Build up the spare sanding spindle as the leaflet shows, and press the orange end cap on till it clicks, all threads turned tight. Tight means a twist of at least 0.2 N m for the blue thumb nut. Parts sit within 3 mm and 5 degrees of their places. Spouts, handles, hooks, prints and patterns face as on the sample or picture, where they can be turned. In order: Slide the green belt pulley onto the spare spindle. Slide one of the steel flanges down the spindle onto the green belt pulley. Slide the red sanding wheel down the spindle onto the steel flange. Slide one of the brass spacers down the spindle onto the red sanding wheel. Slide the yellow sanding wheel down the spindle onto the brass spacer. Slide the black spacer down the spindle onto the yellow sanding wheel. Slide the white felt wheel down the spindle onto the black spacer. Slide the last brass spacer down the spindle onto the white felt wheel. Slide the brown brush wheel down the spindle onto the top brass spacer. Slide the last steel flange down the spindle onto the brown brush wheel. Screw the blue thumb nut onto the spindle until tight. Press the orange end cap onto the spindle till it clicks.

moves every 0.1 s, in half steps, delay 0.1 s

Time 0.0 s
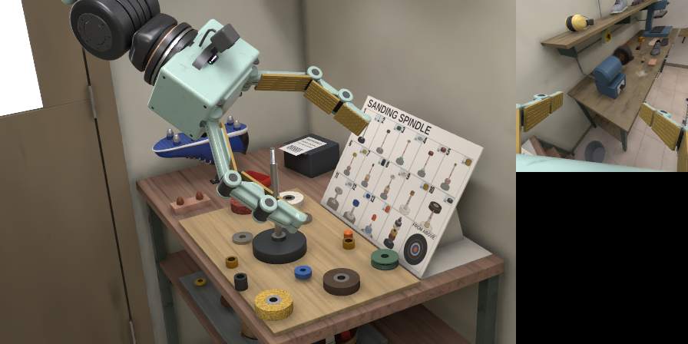C524 R521601457577558473449530420176e401447472

hold
R502502511
R503506526498498501500
R507512552498494501500
R509518576497488502500
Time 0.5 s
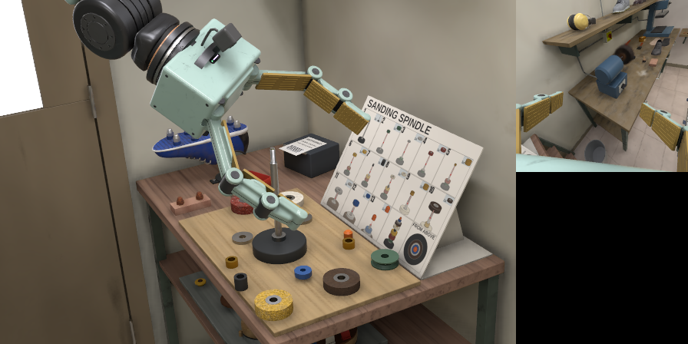C524 R521602461577558473449530419176e402448473

R510522593496484505500
R512524601496482505500
R513524603496480505500
R513522603496478505500
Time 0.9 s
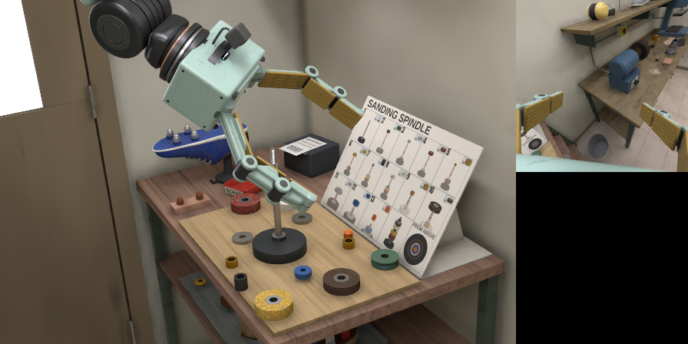C524 R524607481578559479458525413176e407450482

R511522604496476505500
R511522604496476505500
R512524606496474505500
R511524604496474505495
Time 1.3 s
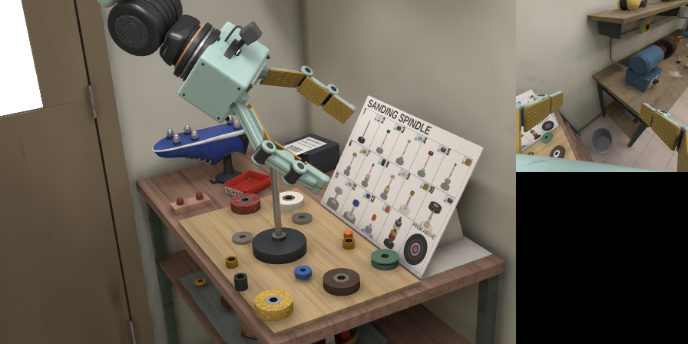C524 R526612504578561488471518406176e412454492

R513522603496474505500
R513522603495472503488
R513522603495472503500
R512522606495474503493
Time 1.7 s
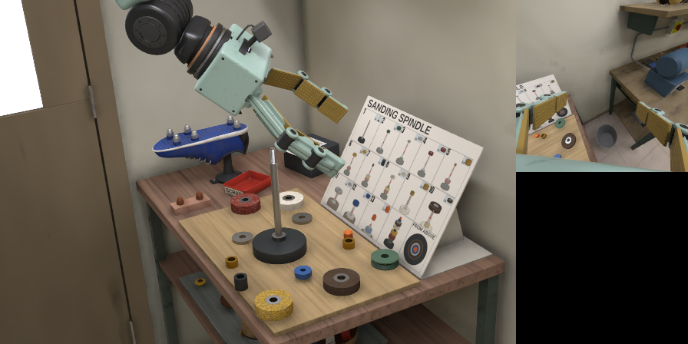C524 R529617526577563498488512402164e416458501

R512522606495474503500
R512522606495474503493
R512522601497474502500
R513522603497474502495
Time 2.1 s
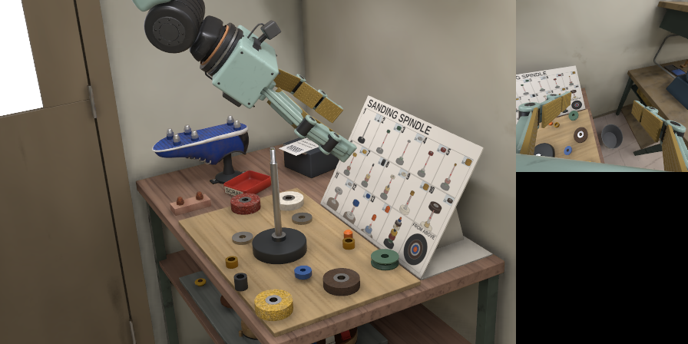C524 R531622549575565507504506400148e420463511

R513522603497476502500
R513522603497478502500
R511520600497478502500
R513520594497480502500
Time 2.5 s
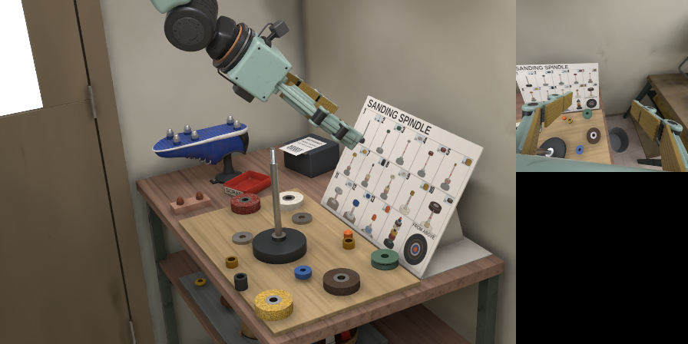C524 R534628572572567516520501402142e424468521

R511516575498486501500
R508510551500490500497
R504502528
hold
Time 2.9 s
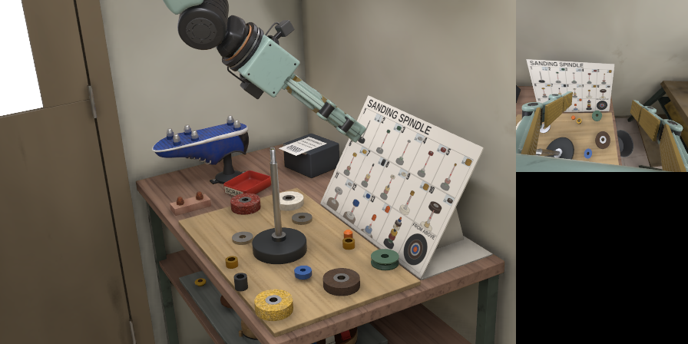C524 R536631586570568520528499404140e427474528

R501498502
R502498499502498499500
hold
R500500500
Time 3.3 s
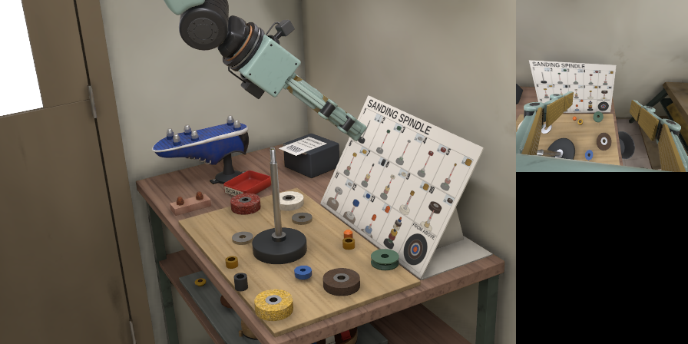C524 R536631586570568521529500404139e427474528

hold
hold
R500502500
R503514501
R508532502
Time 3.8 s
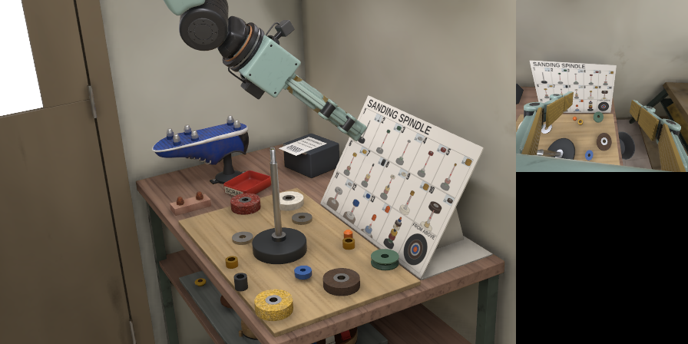C524 R536631586570568521529500404140e427474528

R514556504
R518576503
R520588502
R521594504500498500495
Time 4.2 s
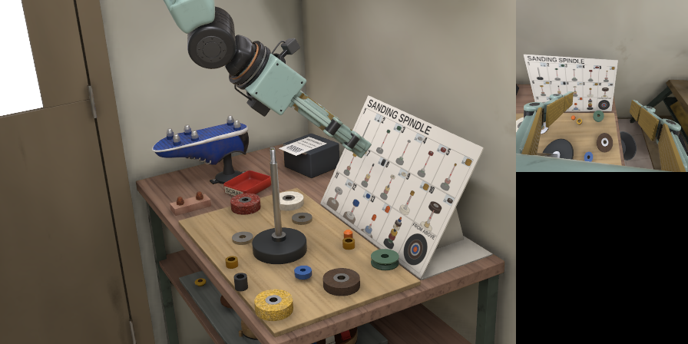C524 R538642587570568521529500404140e434481533

R519596505
R521598504502500499476
R523596503502500499500
R523594503500498500467
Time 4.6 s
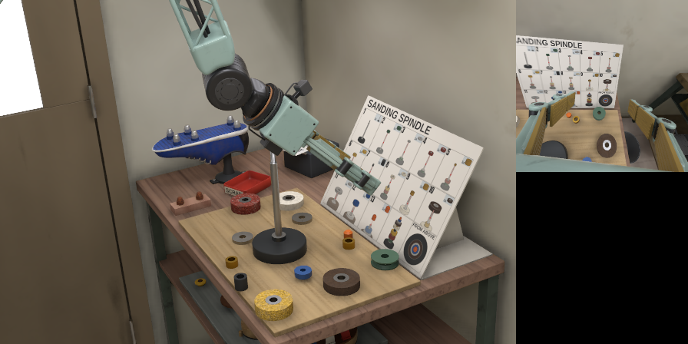C524 R543663588570568521529500404125e447497541

R523596503
R522594506502500499475
R522588506
R520576507
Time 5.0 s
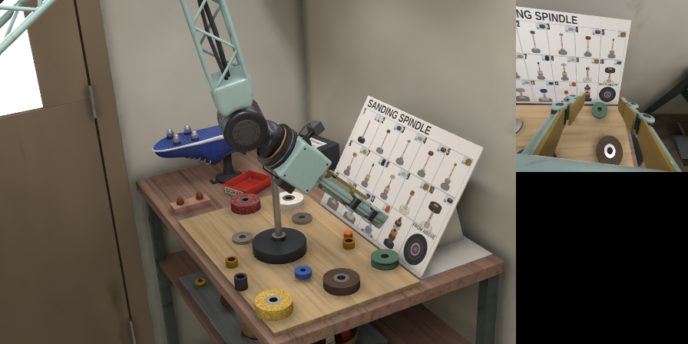C524 R548684589570568521529500404081e458515547

R514554504500498500500
R511536503
R504514500
hold
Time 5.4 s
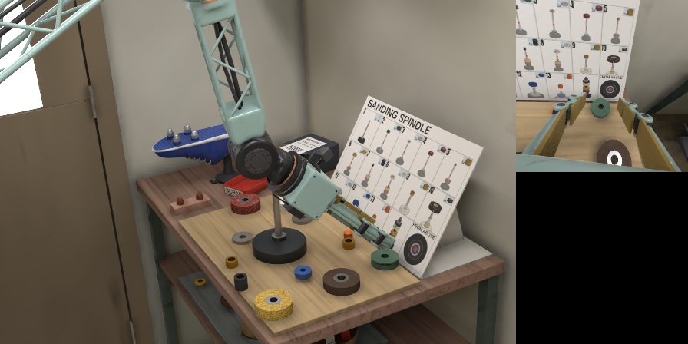C524 R552697590570568522530500405081e464526551

R500500500
hold
hold
hold
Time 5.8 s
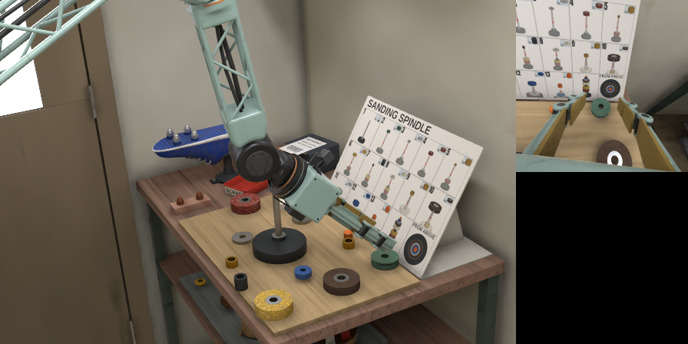C524 R552697590570568522530500405081e465527551

R505514501
R511532503500500500494
R515544503
R514546504500500500490
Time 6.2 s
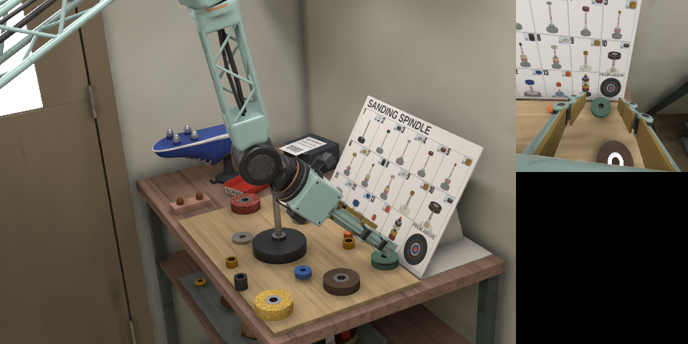C524 R553701591570568522530500405081e466530551

R512540505
R511532503
R504516500
hold
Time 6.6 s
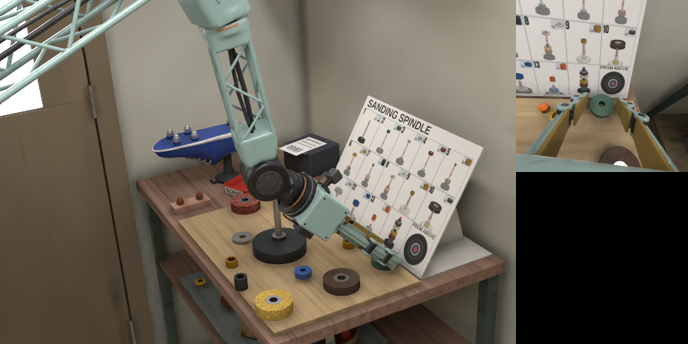C524 R556709591570568522530500405071e470538553

hold
R500502500500500500483
hold
R500500500
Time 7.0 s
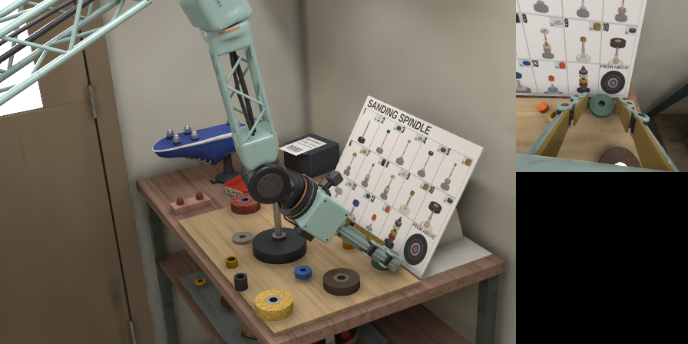C524 R556710591570568522530500405072e470539553

hold
hold
hold
R500482500500500500496
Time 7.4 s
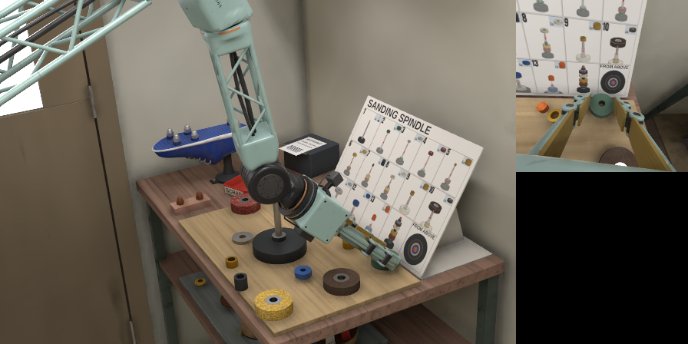C524 R556710591570568522530500405058e470539553

R497462502
R487436505
R474420510500502500500
R461410516
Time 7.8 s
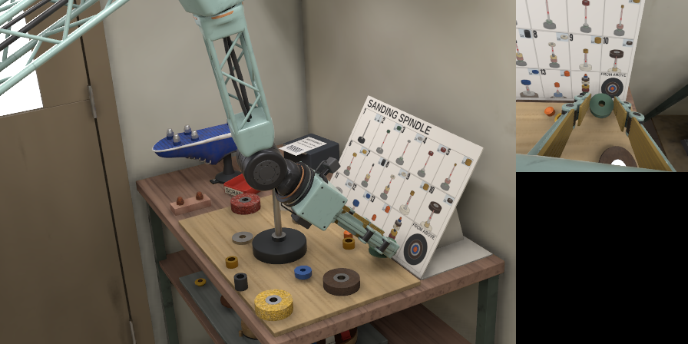C524 R554700592570568522530500405058e467532552

R452410521498504501500
R447414524498504501500
R442414524
R441414525500504500500
